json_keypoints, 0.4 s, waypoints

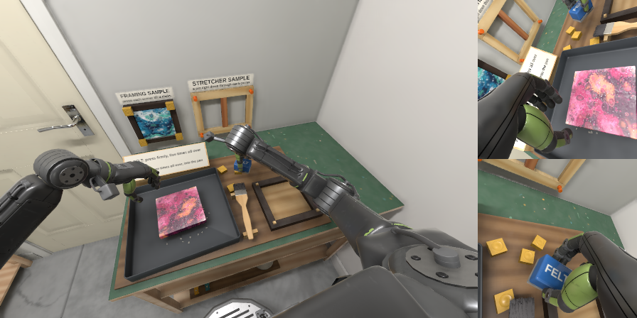R 542 -214 929, -1 1 -100, 79 -61 -1, 39, tips 16 19 124, 24 72 125, 7 72 125, -10 43 56, -22 42 51. L 495 120 970, 0 0 -100, -61 79 0, 42, tips 15 -19 124, 21 -76 125, 4 -76 125, -12 -77 122, -27 -79 109. Base. Camera 100 -29 1429, 66 -25 -71, -35 -94 0
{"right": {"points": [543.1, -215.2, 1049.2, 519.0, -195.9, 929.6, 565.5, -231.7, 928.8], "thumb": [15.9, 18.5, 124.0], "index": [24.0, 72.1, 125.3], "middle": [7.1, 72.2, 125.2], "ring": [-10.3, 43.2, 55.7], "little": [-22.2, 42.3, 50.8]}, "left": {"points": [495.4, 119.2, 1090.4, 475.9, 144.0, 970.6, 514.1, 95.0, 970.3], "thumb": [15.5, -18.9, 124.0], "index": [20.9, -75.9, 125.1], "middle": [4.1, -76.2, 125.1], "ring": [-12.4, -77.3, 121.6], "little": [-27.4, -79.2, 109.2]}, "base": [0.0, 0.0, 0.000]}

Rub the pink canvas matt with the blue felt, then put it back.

{"right": {"points": [572.8, -309.5, 1049.8, 559.5, -291.2, 930.0, 584.9, -326.4, 929.7], "thumb": [19.0, 57.4, 111.0], "index": [21.5, 52.9, 120.2], "middle": [6.2, 54.8, 119.0], "ring": [-10.7, 42.8, 55.2], "little": [-21.8, 42.2, 50.8]}, "left": {"points": [462.9, 31.7, 1077.4, 450.9, 62.2, 957.6, 474.3, 2.4, 957.2], "thumb": [15.5, -17.2, 124.1], "index": [20.9, -76.9, 125.4], "middle": [4.1, -76.6, 125.2], "ring": [-12.4, -77.1, 121.6], "little": [-27.4, -79.0, 109.2]}}
